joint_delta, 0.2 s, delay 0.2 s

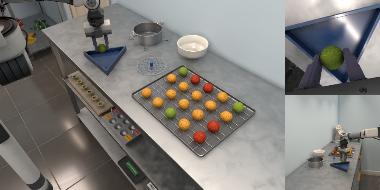R joints -77 105 97 119 81 77 87, 647 133 914, 1 1 -100, 79 -61 0, 38. Torso joints 642. Base. Camera 116 -661 1495, 50 52 -69, 68 -73 -6

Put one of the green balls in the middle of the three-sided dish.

R525474543491540477481497 B500500500
